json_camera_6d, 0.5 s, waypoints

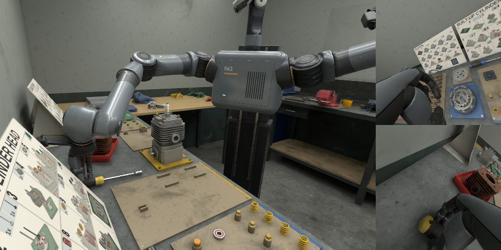R -328 175 628, 6 99 12, -53 -7 84, 32, tips 17 21 124, 26 69 125, 6 69 125, -14 67 121. L 357 -22 325, -3 96 29, 48 -24 84, 6, tips 17 -30 108, 25 -62 109, 6 -44 75, -13 -40 66. Base. Camera 379, 4 -95 -29
{"right": {"position": [-0.328, 0.175, 0.628], "rotation": [-0.845, 0.118, -0.521, -0.531, -0.071, 0.844], "gripper": 0.032, "thumb": [0.017, 0.021, 0.124], "index": [0.026, 0.069, 0.125], "middle": [0.006, 0.069, 0.125], "ring": [-0.014, 0.067, 0.121]}, "left": {"position": [0.357, -0.022, 0.325], "rotation": [-0.878, -0.168, 0.449, 0.478, -0.241, 0.844], "gripper": 0.006, "thumb": [0.017, -0.030, 0.108], "index": [0.025, -0.062, 0.109], "middle": [0.006, -0.044, 0.075], "ring": [-0.013, -0.040, 0.066]}, "base": [0.000, 0.000, 0.000]}

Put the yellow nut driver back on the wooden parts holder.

{"right": {"position": [-0.329, 0.175, 0.628], "rotation": [-0.845, 0.118, -0.521, -0.531, -0.071, 0.844], "gripper": 0.046, "thumb": [0.017, 0.016, 0.123], "index": [0.026, 0.079, 0.125], "middle": [0.006, 0.077, 0.125], "ring": [-0.015, 0.077, 0.121]}, "left": {"position": [0.357, -0.022, 0.325], "rotation": [-0.878, -0.168, 0.449, 0.478, -0.241, 0.844], "gripper": 0.006, "thumb": [0.017, -0.031, 0.108], "index": [0.025, -0.062, 0.109], "middle": [0.006, -0.043, 0.074], "ring": [-0.013, -0.040, 0.066]}, "base": [0.000, 0.000, 0.000]}
